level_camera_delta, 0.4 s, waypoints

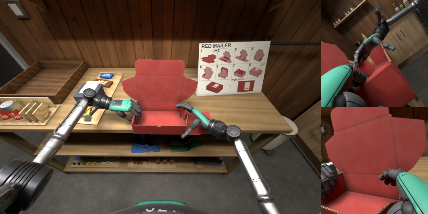R 86 477 356, -84 54 8, -12 -33 94, 96, tips 15 -27 115, 21 120 115, 4 121 116, -11 124 110, -28 117 92. L -121 495 378, 47 88 -3, -88 47 3, 9, tips 17 -34 124, 21 -58 124, 5 -59 123, -12 -61 121, -27 -65 109. Base. Head 0 45. Camera 1402, 0 73 68, 100 0 0

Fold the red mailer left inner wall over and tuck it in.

R500503500499500500500t500499499i500500501m500500500r495500500l501506493 L510510500503500540503t500503500i499499499m500499500r500497500l499498500 B500500501 E499500
